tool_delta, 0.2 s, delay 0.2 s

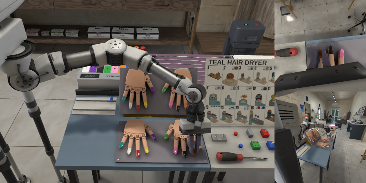R 235 765 575, 5 90 -44, -99 0 -11, 13. Base. Camera 1665, 1 64 77, 100 -2 0

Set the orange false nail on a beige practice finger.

R494499513500500500487
